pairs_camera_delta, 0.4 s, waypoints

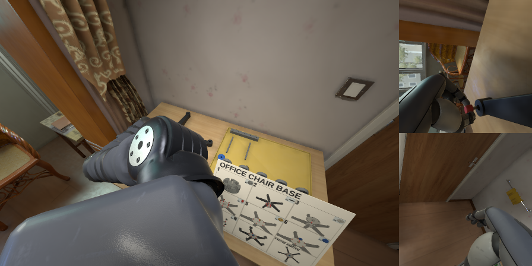R 490 341 13, 0 67 74, 95 -23 21, 96, tips 15 -12 123, 21 106 124, 4 106 125, -13 107 122, -28 104 102. L -410 98 817, -31 93 19, 86 37 -35, 4, tips 16 -34 125, 16 -60 125, 6 -44 65, -10 -42 58, -21 -41 53. Base. Head 72 48. Camera 735, 0 -67 -74

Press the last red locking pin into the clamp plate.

R: position x=+0 y=+0 z=+0 | L: position x=+0 y=+4 z=+3 grip=-4 thumb thumb_x=+1 thumb_y=-6 thumb_z=-2 index index_x=+1 index_y=+6 index_z=-2 middle middle_x=+0 middle_y=+0 middle_z=+0 ring ring_x=+0 ring_y=+0 ring_z=-1 little little_x=+0 little_y=+0 little_z=+0 | base forward=+0 left=+0 turn_left=+0.0
